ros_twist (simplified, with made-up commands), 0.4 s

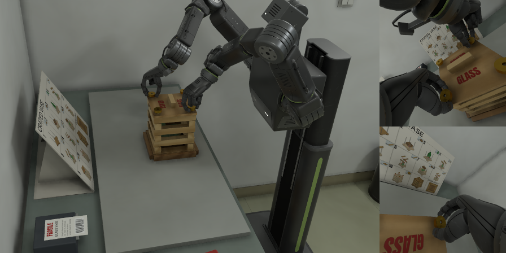R 526 -101 1057, -1 0 -100, 81 -59 -1, 26, tips 13 20 104, 20 58 106, 5 58 106, -8 35 47, -18 35 42. L 404 21 1057, 0 -1 -100, -97 -23 0, 23, tips 13 -20 105, 20 -55 106, 5 -55 106, -8 -34 55, -18 -32 50. Base. Camera 770 1274 1788, -24 -82 -53, -97 25 5

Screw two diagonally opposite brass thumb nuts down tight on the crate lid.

right_twist: {linear: {x: -0.001, y: -0.002, z: 0.003}, angular: {x: 0.00, y: 0.01, z: 2.08}}
right_gripper: {position: 0.033}
right_thumb: {thumb_x: 0.000, thumb_y: -0.003, thumb_z: 0.000}
right_index: {index_x: 0.000, index_y: 0.010, index_z: -0.003}
right_middle: {middle_x: 0.000, middle_y: 0.008, middle_z: 0.000}
right_ring: {ring_x: 0.000, ring_y: -0.004, ring_z: 0.011}
right_little: {little_x: 0.002, little_y: -0.005, little_z: 0.013}
left_twist: {linear: {x: 0.001, y: -0.002, z: 0.001}, angular: {x: 0.00, y: 0.01, z: -1.54}}
left_gripper: {position: 0.005}
left_thumb: {thumb_x: 0.003, thumb_y: -0.037, thumb_z: -0.010}
left_index: {index_x: -0.002, index_y: 0.017, index_z: -0.005}
left_middle: {middle_x: 0.000, middle_y: 0.009, middle_z: -0.007}
left_ring: {ring_x: 0.000, ring_y: 0.000, ring_z: -0.007}
left_little: {little_x: 0.002, little_y: 0.000, little_z: -0.006}
cmd_vel: {linear: {x: 0.000, y: 0.000}, angular: {z: 0.000}}
